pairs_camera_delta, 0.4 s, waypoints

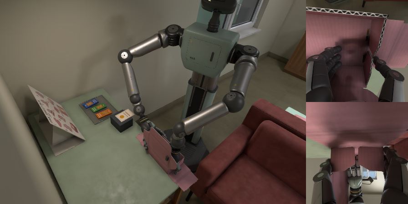R 14 259 1238, 45 89 -10, 78 -33 53, 124, tips 0 -72 146, 23 71 147, 0 70 147, -23 70 147. L 101 376 1139, -11 77 63, 62 55 -57, 80, tips 0 49 145, 23 -46 146, 0 -48 146, -23 -48 146. Base. Camera 1824, 7 -75 -65

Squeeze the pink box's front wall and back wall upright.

R: position x=+0 y=+3 z=+1 rotation rx=+0.1 ry=+0.3 rz=-0.2 grip=-15 thumb thumb_x=+0 thumb_y=+32 thumb_z=+6 index index_x=+0 index_y=-14 index_z=+3 middle middle_x=+0 middle_y=-23 middle_z=+5 ring ring_x=+0 ring_y=-8 ring_z=+3 | L: position x=-1 y=+3 z=+6 rotation rx=-1.8 ry=-0.6 rz=-0.2 grip=+1 thumb thumb_x=+0 thumb_y=+0 thumb_z=+0 index index_x=+0 index_y=-17 index_z=+1 middle middle_x=+0 middle_y=+0 middle_z=+0 ring ring_x=+0 ring_y=+0 ring_z=+0 | base forward=+0 left=+0 turn_left=+0.0
